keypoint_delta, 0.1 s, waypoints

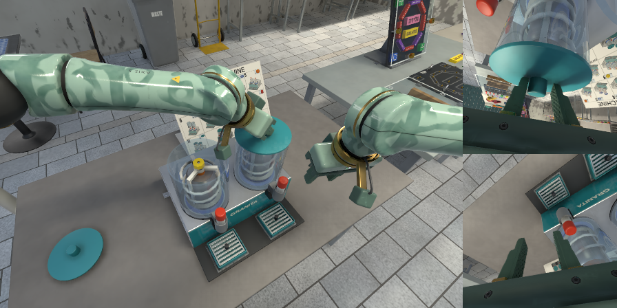R 195 391 278, -4 97 25, -99 0 -16, 41. L 74 350 396, 47 73 49, -72 -1 70, 36. Base. Head 0 49. Camera 658, 0 75 66, 100 0 0

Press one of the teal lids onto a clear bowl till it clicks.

R500501501501499499501499499 L500507498497502501504502493 B500500500 E500500
